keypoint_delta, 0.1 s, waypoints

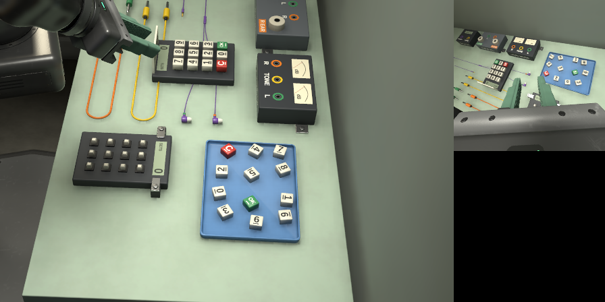R -87 671 825, 63 66 40, 41 15 -90, 28. Camera 954, 4 74 67, 100 -5 0

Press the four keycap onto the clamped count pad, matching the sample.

R512508498487509502489510503
